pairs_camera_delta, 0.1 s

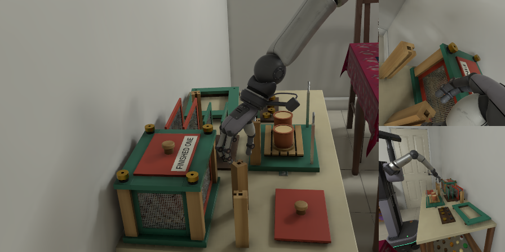R 111 65 997, 9 89 44, -89 27 -37, 42, tips 12 12 105, 20 66 106, 5 67 106, -8 34 55. Base. Camera 661, -9 -89 -44

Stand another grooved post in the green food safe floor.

position x=+1 y=+12 z=+7 rotation rx=-0.4 ry=-0.1 rz=+0.3 grip=+1 thumb thumb_x=+0 thumb_y=+0 thumb_z=+0 index index_x=+0 index_y=+0 index_z=+0 middle middle_x=+0 middle_y=+0 middle_z=+0 ring ring_x=+0 ring_y=+0 ring_z=-1
